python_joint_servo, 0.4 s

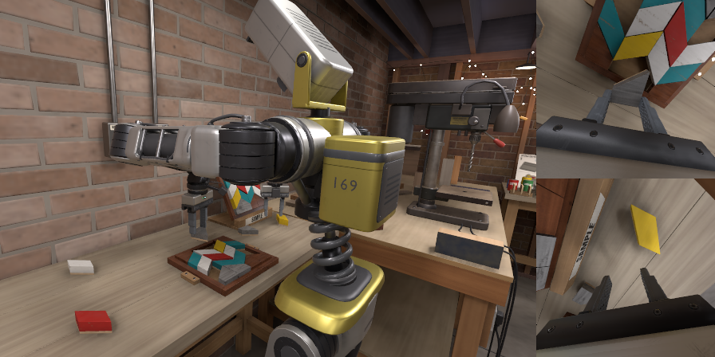R joints 90 68 -112 108 -97 69 85, 395 -331 69, 0 0 -100, -70 -72 0, 51. L joints 89 10 -107 81 -88 73 -91, 456 4 84, 0 0 -100, -31 95 0, 49. Torso joints 474. Base. Camera -254 552 439, 60 -77 -20, -78 -62 4
right.servo_j([1.574, 1.189, -1.950, 1.877, -1.688, 1.210, 1.478])
right.gripper.move(0.051)
left.servo_j([1.554, 0.182, -1.868, 1.417, -1.542, 1.273, -1.592])
left.gripper.move(0.049)
torso.move(0.474)
base.move(0.000, 0.000, 0.000)

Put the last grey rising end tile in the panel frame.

right.servo_j([1.602, 1.282, -1.997, 1.736, -1.630, 1.176, 1.206])
left.servo_j([1.539, 0.136, -1.867, 1.443, -1.558, 1.267, -1.806])
left.gripper.move(0.044)
